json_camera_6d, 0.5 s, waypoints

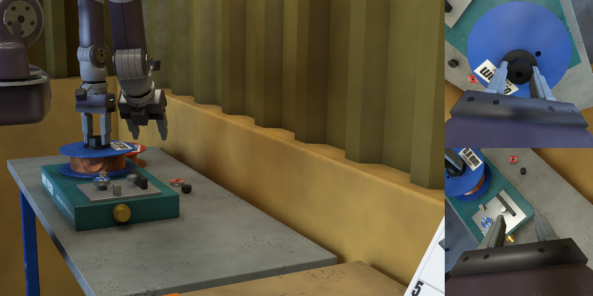R -164 -36 1581, 8 61 79, 99 3 -13, 54. L -331 -24 1850, 1 97 22, -92 -8 39, 44. Base. Camera 527, 0 -98 -22
{"right": {"position": [-0.164, -0.036, 1.581], "rotation": [0.101, -0.793, 0.601, 0.991, 0.029, -0.129], "gripper": 0.054}, "left": {"position": [-0.331, -0.024, 1.850], "rotation": [-0.400, 0.207, -0.893, -0.916, -0.084, 0.391], "gripper": 0.044}, "base": [0.000, 0.000, 0.000]}

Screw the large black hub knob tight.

{"right": {"position": [-0.164, -0.035, 1.581], "rotation": [0.102, -0.793, 0.600, 0.991, 0.030, -0.128], "gripper": 0.054}, "left": {"position": [-0.331, -0.025, 1.848], "rotation": [-0.995, 0.030, -0.093, -0.097, -0.217, 0.971], "gripper": 0.034}, "base": [0.000, 0.000, 0.000]}
